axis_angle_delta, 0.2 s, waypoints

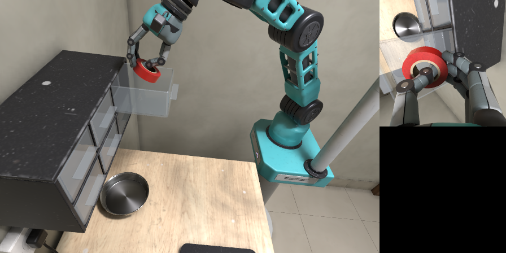R 589 265 446, 53 18 -83, 85 -11 52, 9, tips 0 -12 121, 19 6 123, 0 11 123, -19 6 123. Camera 477 708 679, -3 -73 -68, -99 -5 10

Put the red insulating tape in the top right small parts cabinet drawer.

position: 0.0 0.0 -1.0; rotation: -0.18 -0.90 0.39 0.1; gripper: 0.0; thumb: 0.0 0.9 -0.4; index: 0.0 -0.4 -0.2; middle: 0.0 -0.7 -0.2; ring: 0.0 -0.4 -0.2
